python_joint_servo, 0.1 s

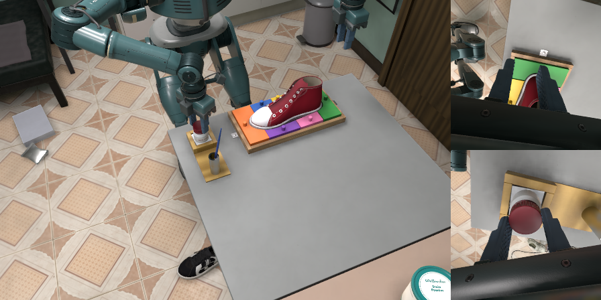R joints 109 33 -119 104 -79 69 129, 447 -139 811, 0 -1 -100, 90 44 0, 39. L joints 108 72 -95 110 99 -100 -52, 402 351 922, -1 0 -100, 100 -1 -1, 30. Torso joints 270. Base. Camera 1222 -303 1647, -61 19 -77, 36 93 -6
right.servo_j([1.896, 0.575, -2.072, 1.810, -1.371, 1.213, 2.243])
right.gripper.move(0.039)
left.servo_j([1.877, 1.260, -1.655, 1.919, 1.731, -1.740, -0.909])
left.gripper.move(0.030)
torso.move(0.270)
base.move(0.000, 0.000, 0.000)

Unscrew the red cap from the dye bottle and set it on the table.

right.servo_j([1.876, 0.582, -2.038, 1.809, -1.389, 1.244, 1.797])
right.gripper.move(0.030)
left.servo_j([1.879, 1.260, -1.654, 1.919, 1.732, -1.742, -0.909])
